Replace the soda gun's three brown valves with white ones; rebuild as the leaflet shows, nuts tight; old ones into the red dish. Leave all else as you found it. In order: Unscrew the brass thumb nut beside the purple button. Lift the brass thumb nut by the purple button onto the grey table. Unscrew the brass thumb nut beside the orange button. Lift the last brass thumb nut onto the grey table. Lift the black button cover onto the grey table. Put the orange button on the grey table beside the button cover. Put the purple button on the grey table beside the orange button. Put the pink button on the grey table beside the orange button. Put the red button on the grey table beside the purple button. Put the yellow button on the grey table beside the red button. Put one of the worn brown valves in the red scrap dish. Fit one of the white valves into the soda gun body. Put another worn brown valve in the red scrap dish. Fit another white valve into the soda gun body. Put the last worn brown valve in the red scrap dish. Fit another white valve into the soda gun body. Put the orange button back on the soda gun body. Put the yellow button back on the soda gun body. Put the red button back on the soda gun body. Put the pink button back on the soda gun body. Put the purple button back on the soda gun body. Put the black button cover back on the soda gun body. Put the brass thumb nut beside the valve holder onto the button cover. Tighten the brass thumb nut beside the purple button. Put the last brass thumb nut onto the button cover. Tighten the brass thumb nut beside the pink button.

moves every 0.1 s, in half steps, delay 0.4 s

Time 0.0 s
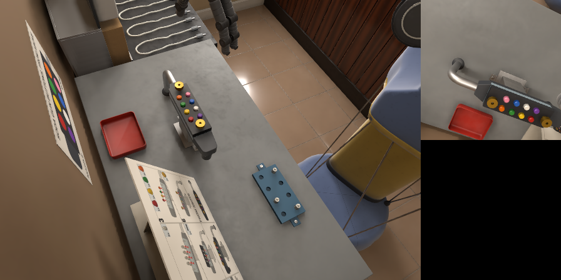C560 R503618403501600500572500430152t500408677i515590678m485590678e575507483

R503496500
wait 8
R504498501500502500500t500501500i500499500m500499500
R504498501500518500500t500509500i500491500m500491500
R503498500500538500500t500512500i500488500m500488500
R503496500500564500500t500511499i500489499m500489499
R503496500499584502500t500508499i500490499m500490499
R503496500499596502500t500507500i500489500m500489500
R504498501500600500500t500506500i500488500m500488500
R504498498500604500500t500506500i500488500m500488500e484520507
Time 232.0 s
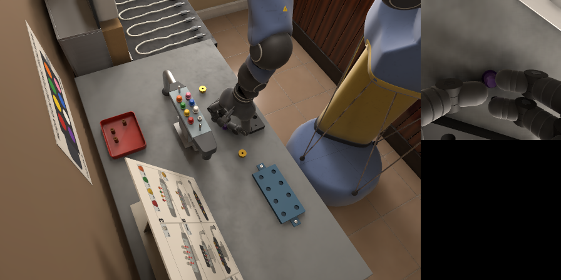C560 R524689375486598511422482560003t500485659i515514661m485508658e527525441

R477398481500506500500
R463398473500508500500
R454404465503508500500
R444416457503510500500
R443432456500510500500e494508485
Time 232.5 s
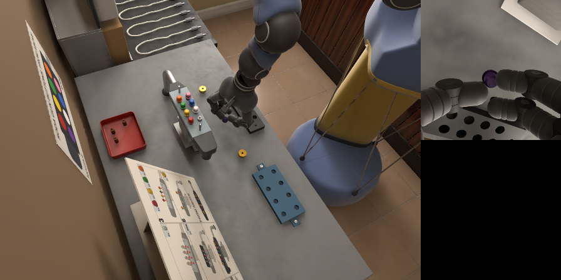C560 R522675374486599511423483561003t500486659i515514661m485508658e532517447

R445456460500510500500e479526485
R454480468500508500500
R477502481
R495514493500502503500
hold
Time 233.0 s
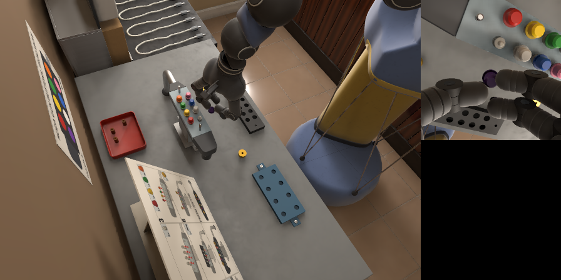C560 R508651363488599512428483568002t500486658i515514661m485508658e537510446

R503502503
hold
hold
hold
R502498501497500497500
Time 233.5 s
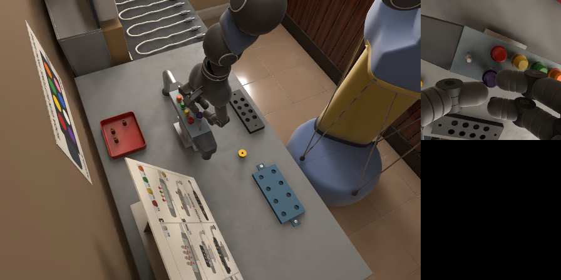C560 R503653360488598513431483570002t500486658i515514661m485508658e536512443

R503500503494500495500
R503502505494502495500
R503504505495502496500
R502504501
R503502500
R503504500
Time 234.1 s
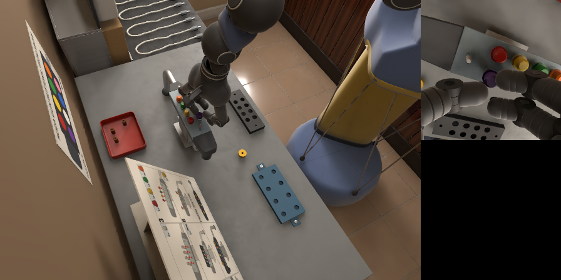C560 R503653360490599511430485570002t500486658i515514661m485508658e535513445

R503506503
hold
hold
hold
Rt500504498i500493496
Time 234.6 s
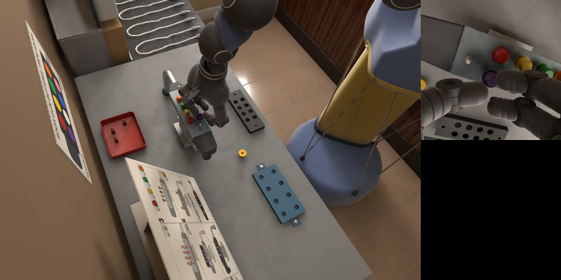C560 R503655360492599509431488571002t500486658i515514661m485508658e534515447

hold
hold
hold
hold
Rt500502499i500496498
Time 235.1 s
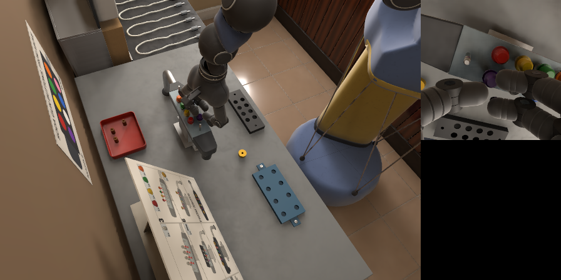C560 R503656360492599509431488571002t500486658i515514661m485508658e533516447

Rt500501500i500499500
Rt500499500i500501500m500501500
Rt500497500i500503500m500503500
Rt500495500i500505500m500505500
Rt500492500i500508500m500510501
Rt500486501i500514500m500518502
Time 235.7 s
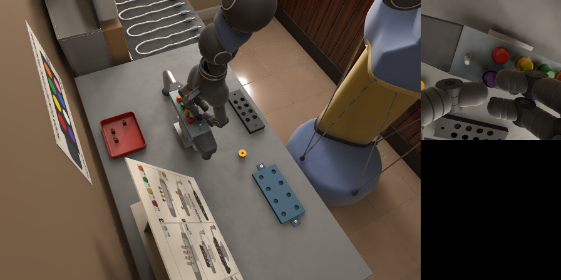C560 R503656360492599509431488571003t500486659i515514661m485508658e533516447

Rt500482503i500520506m500524506
Rt500482510i500520515m500528517
Rt500482516m500520516
Ri500513512
R497502500i500515508m500505504
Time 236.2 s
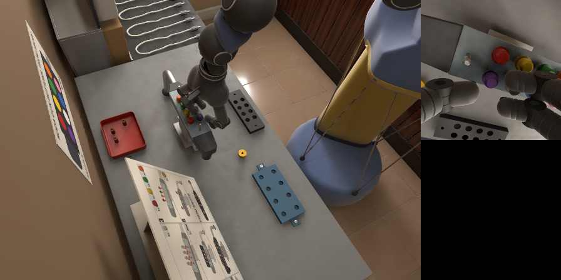C560 R503656360492599509431488571027t500474659i515525661m485521660e533516447

Ri500511505m500506503
Rm500508503
Ri500507501m500509502
Ri500506500m500510501
R495496503i500506499m500510501
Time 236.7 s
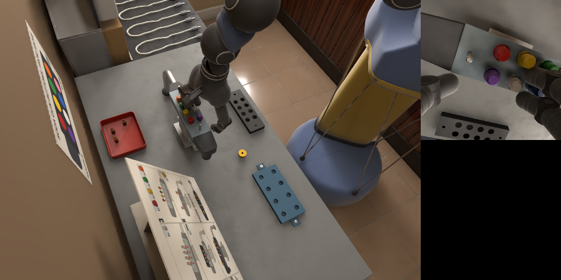C560 R504655360491599509431487572067t500453677i515545678m485540676e534515447

R495484503m500511501
R497466503498500499500i500506499m500512501
R499446504497506500500i500505499m500513501
R510450510497524500500i500502499m500510500
R529476521497552497500i500496499m500498499
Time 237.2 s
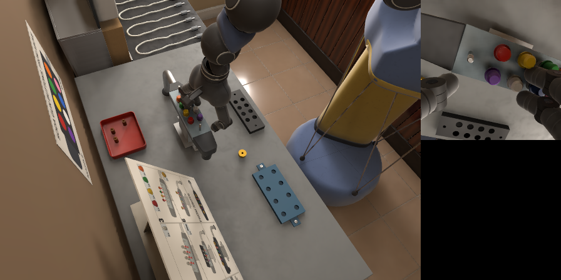C560 R504654360491599509432487572068t500453676i515546679m485541677e534515446

R545510534497574497500i500495499m500494499
R556534545497588497500i500495499m500493499
R562546553497590497500
R568554556496592499500
R571556555496590499500
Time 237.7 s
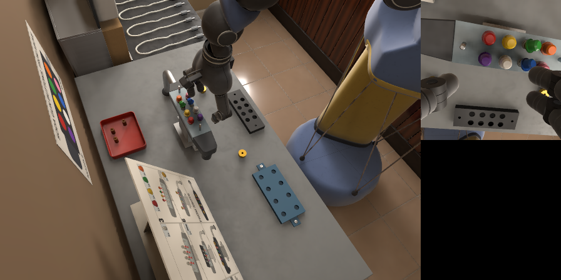C560 R507646363494599509453490587075t500453676i515550677m485552677e536513452

R571562555496590499500
R568564553497588500500
R565562550497584500500
R559558545497576500500e490552544
R547550538499562502500e493536531
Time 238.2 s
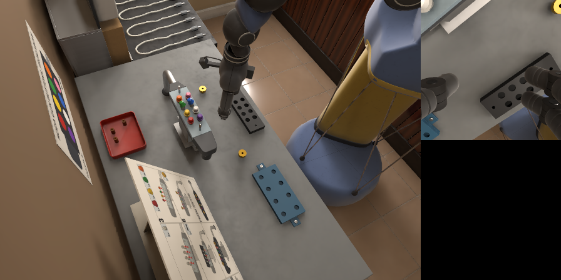C560 R523660376501600506531494595071t500453676i515546677m485546677e528529470

R534540528500548500500
R525532517500534500500
R515522510500518500500
R508510506500508500500
R503502503
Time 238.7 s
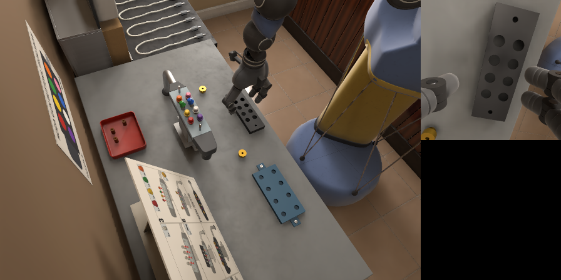C560 R537676388503600502583497555071t500453676i515546677m485546677e524544484

hold
hold
R502510501500498500500
R500524503
R500526503500498500500
R502518501502498501500
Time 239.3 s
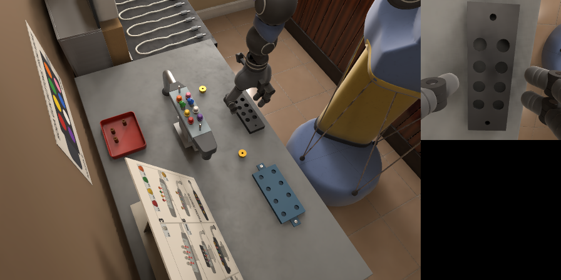C560 R540680390503600501590497544071t500453676i515546677m485546677e523548486

R503508500
R503502500
hold
hold
Rt500508501i500495501m500495501
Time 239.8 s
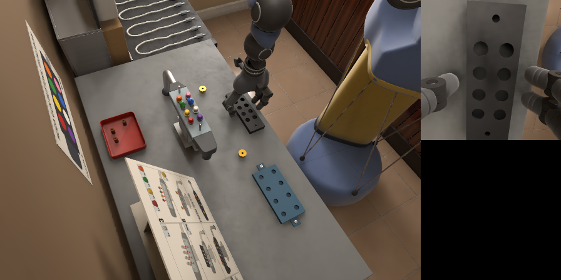C560 R539685390503600502589496545071t500453676i515546677m485546677e521551484

Rt500507501i500496502m500496502
Rt500508501i500496502m500496502
Rt500508500i500495501m500494501
Rt500508500i500493500m500493500
Rt500508500i500493500m500493500
Rt500508501i500493500m500492500
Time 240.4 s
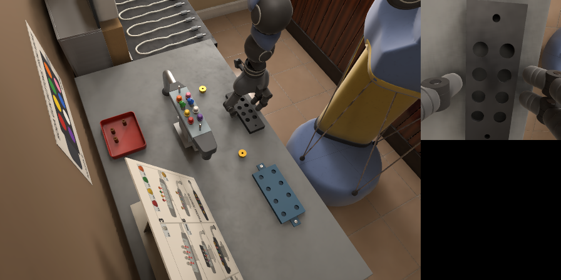C560 R539686390503600502589496546063t500458676i515543677m485543678e520552484

Rt500509500i500493500
Rt500511498m500493499
Rt500514497
hold
Rt500514496
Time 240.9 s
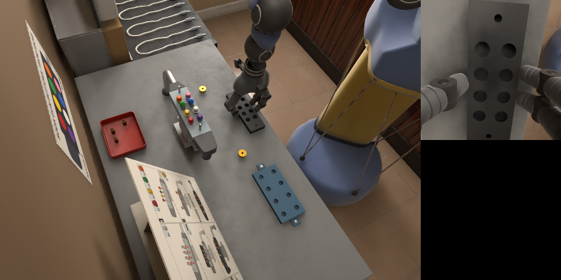C560 R539686390503600502589497545052t500464678i515539679m485539679e520552484

Rt500493497i500507497m500507497
Rt500488497i500508497m500508497
Rt500484497i500508496m500508496
Rt500489499i500503499m500504499
R503494500t500496500m500500501
